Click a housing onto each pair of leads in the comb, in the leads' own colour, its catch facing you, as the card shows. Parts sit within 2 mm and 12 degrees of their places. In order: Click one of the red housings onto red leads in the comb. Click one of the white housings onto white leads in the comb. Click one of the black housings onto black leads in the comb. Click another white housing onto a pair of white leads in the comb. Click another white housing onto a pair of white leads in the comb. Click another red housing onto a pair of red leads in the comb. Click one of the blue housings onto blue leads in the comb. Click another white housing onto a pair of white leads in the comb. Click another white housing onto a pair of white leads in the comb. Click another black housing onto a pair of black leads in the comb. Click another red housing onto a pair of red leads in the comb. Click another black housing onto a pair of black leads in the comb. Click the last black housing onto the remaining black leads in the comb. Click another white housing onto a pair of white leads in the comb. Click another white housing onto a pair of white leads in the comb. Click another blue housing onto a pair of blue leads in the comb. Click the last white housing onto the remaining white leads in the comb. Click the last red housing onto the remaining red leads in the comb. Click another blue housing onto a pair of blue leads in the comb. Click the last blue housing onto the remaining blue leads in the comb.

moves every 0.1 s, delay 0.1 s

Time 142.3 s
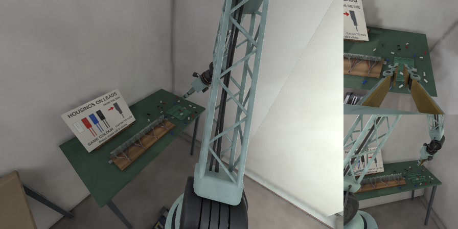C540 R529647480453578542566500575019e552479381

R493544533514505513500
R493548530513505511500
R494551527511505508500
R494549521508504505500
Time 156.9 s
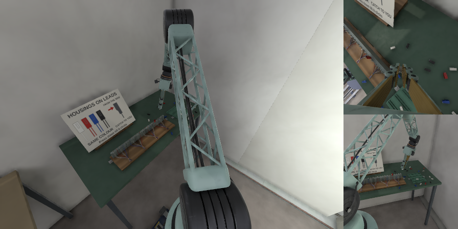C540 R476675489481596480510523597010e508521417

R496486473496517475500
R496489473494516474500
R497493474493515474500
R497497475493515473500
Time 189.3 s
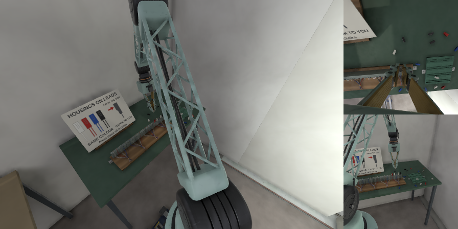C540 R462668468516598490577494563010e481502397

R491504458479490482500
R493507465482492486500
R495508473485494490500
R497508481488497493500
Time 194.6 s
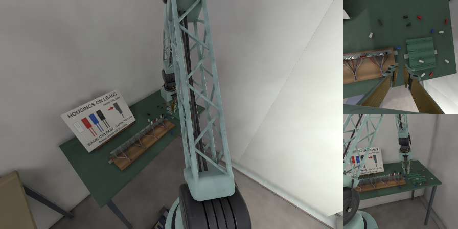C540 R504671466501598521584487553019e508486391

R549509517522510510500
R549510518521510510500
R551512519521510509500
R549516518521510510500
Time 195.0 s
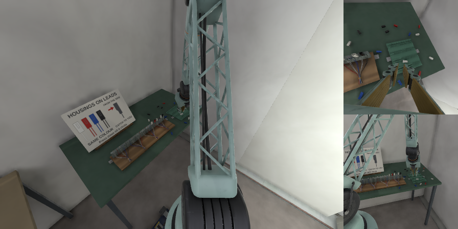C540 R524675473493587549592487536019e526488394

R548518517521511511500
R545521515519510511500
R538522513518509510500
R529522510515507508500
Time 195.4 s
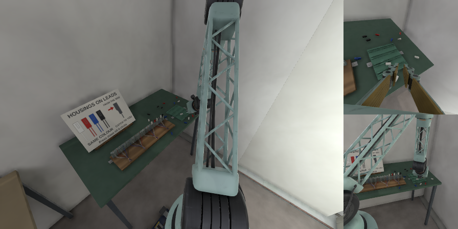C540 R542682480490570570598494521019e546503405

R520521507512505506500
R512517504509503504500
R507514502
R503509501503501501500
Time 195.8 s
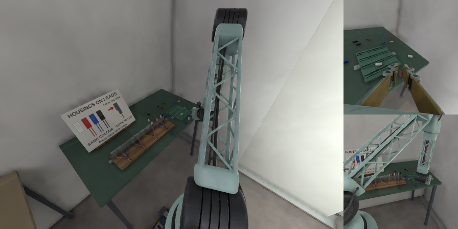C540 R550689482489559580599500514019e559520414

R500505500
hold
hold
hold
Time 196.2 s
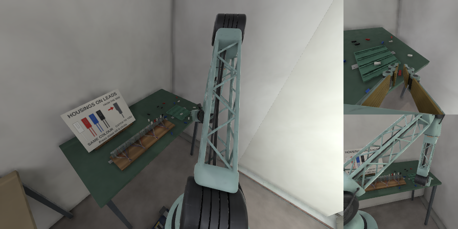C540 R550691483489557581599500513019e560524416

hold
R500505500
R500511500
R500514500
R500512500
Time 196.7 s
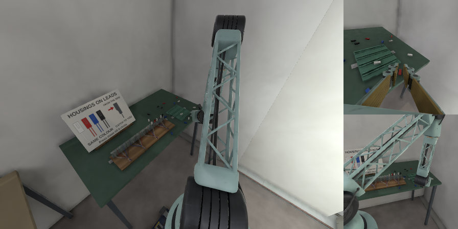C540 R550693483489557581599500513019e560526417

R500509500500501500500
R500506500
R500503500
R500502500500500500481
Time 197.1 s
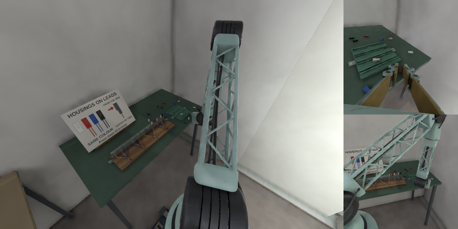C540 R550697483490557581599500513019e560530419

hold
hold
hold
hold
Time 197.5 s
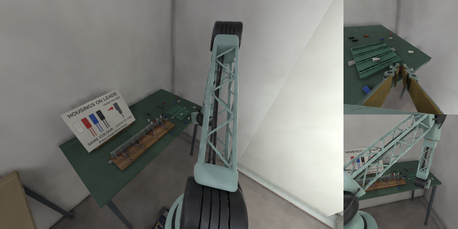C540 R550697483490557581599500513010e560531420

hold
R500499500
R500497500
R499493499
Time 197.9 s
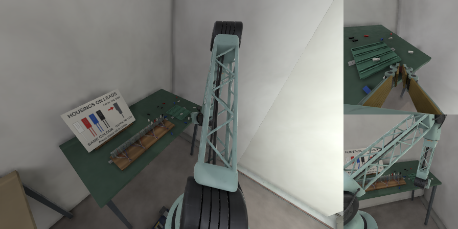C540 R550697483490557581599500513010e560531419

R496486498499499499500
R491478496498498498500
R481473492493496496500
R471471489487494493500
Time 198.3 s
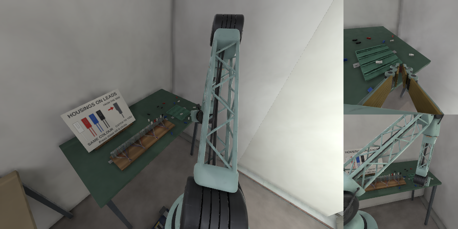C540 R548691481489559580599498515010e558525417

R461473484482492490500
R454474481479491488500
R450478480478491487500
R447479478477490488500
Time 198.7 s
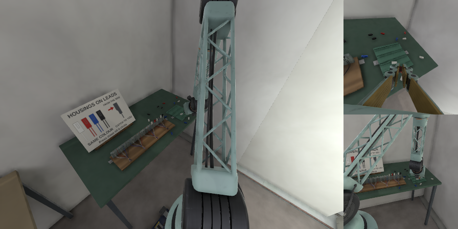C540 R532680475490576564596489527010e541502405

R446482478477490489500
R445484477477490490500
R444487477477490491500
R444489477477490491500
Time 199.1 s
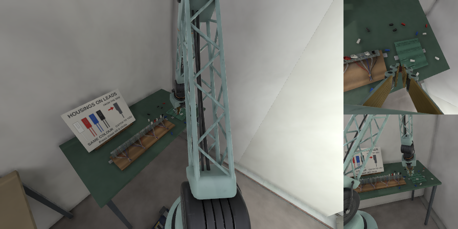C540 R510673466496592538589486544010e519486391

R444491476477490490500
R440494475477490488500
R443494476477490487500
R443497476476491487500
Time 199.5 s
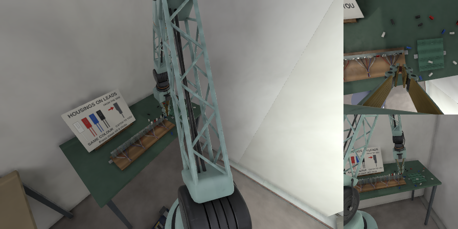C540 R487669456508599508579489560010e500485387

R443500475476491486500
R444502476476492486500
R449504477479493486500
R456506480482494487500
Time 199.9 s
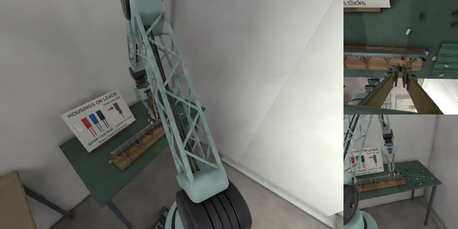C540 R465668446528594480570495572010e477497392

R466508484485496489500
R475509488488497492500
R484510492492499495500
R490509495495499497500
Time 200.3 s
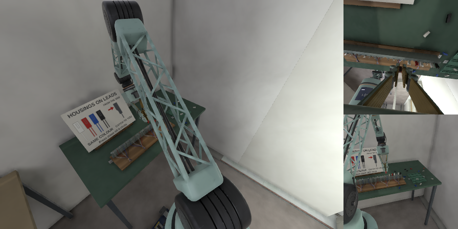C540 R452671440542584465564499576010e459514396

hold
R499503499
hold
hold
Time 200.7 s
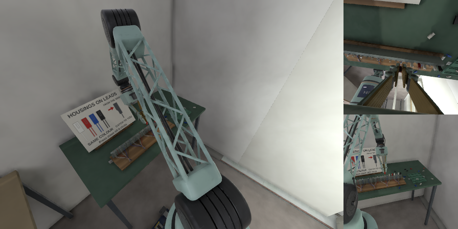C540 R450673439544582463564500577010e455520398

hold
hold
hold
R500499500
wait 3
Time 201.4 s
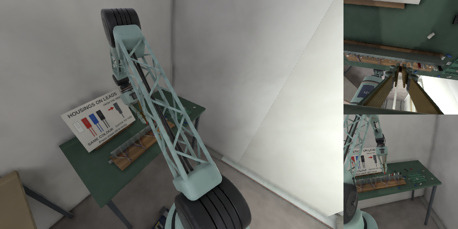C540 R450672439544582463564500577010e455519398

R500504500
R500508500500501500500
R500510500
R500508500
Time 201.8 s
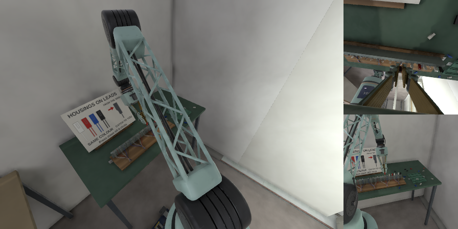C540 R450674439544582463565500576010e455520399

R500507500501500501500
R500506500
hold
hold
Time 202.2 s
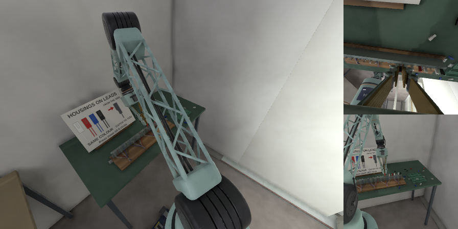C540 R450677439543582463565500576010e455522400

R500500500
hold
R500501500
R500505500
R500510500
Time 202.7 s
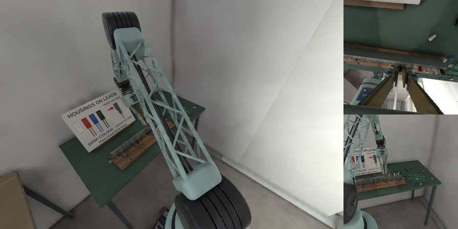C540 R450677439543582463565500576010e455522400

R500513500
R500513500
R500511500
hold
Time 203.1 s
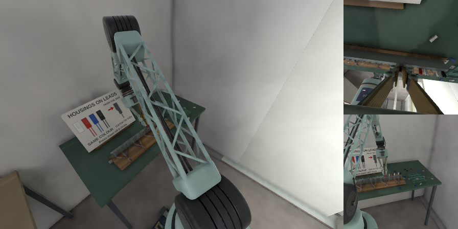C540 R450680439544582462565500576010e454525401

hold
R501502500
R501499500
R500498500
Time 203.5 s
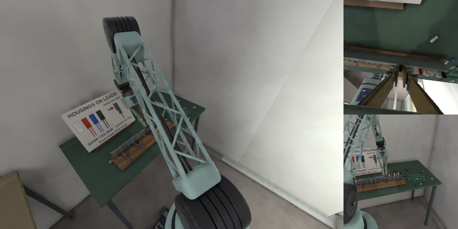C540 R450681439544582463565500576010e454525401

R500498500
hold
hold
R500498500499500499510
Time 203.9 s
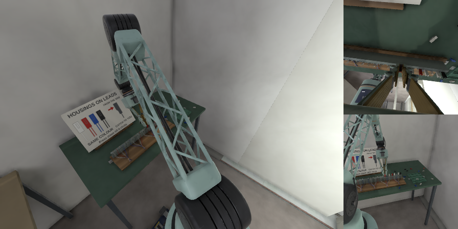C540 R451681439543583463565500576010e454524400

R500498500499500499504
hold
R500499500500500500500
R500499500
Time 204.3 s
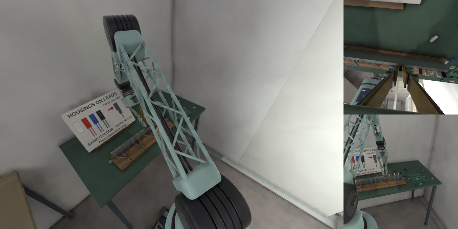C540 R450680439543582463565500576014e454524401

R500496500
R500492500
R500489500
R502484501501501499500
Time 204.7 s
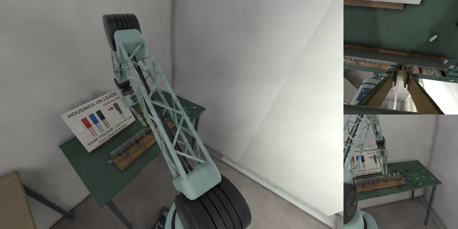C540 R450678439543582463565500576014e455523400

R506478502504504498500
R513476505508510495505
R521478509512515492500
R526484512514519490500
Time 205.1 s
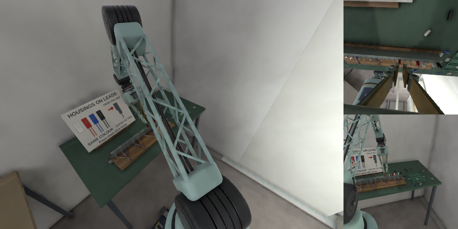C540 R453670440543583465570494572015e457516397

R530488513516521490500
R532491513517522489500
R533494513517521489500
R532496513517521489500
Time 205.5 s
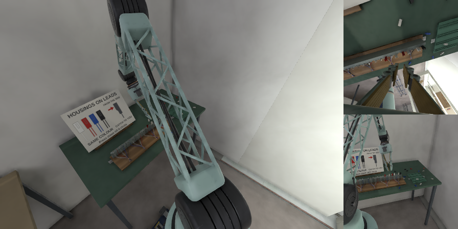C540 R465665445545584470585470544019e464510396

R533498513517521488500
R533499512517522488500
R533501512518522488500
R533502512518521488500
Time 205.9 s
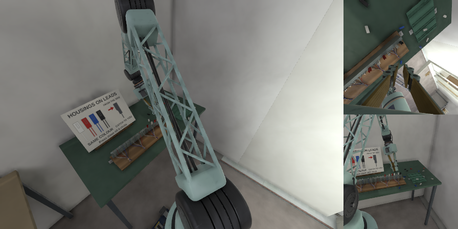C540 R478664450549583475587451507019e471507398

R531503511517521488500
R531504511517521488500
R532505510518521488500
R531507509518520488500
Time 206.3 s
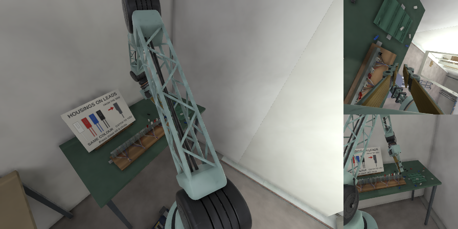C540 R492665455555581478574441467019e475508400

R530508509518521488500
R529509510517521488500
R529509509517521488500
R529511509517520488500
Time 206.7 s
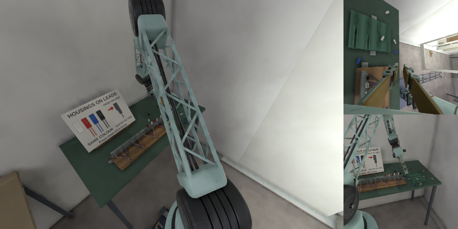C540 R504668459561577480549444433019e479512405

R528514508518521489500
R526515508518521489500
R525517507517521488500
R524519507517521488500
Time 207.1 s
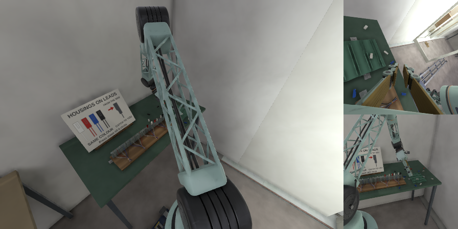C540 R516673462566572478516458411019e483520411

R521521505517521489500
R518521504517519489500
R514522503515517490500
R509520502513514492500
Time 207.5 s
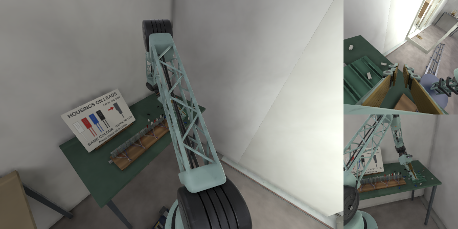C540 R525681465569567473482480404019e486531418

R505517501510512494500
R503514500507508495500
R501512501505505497500
R500508500503502498500
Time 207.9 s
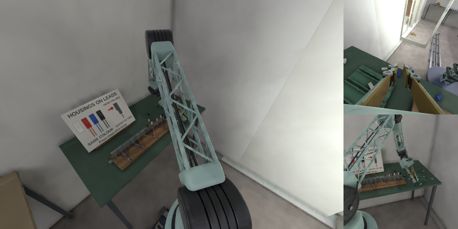C540 R528688465570564470463497407019e487539422

R500504500
hold
hold
R500506500
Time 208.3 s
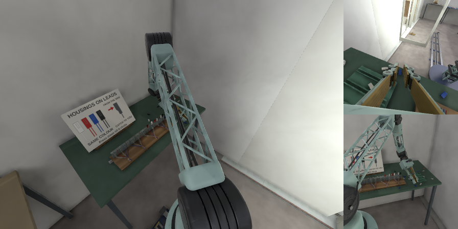C540 R528690465571564470461500408019e486542423

R500512500
R500514500
R500511500
R500508500
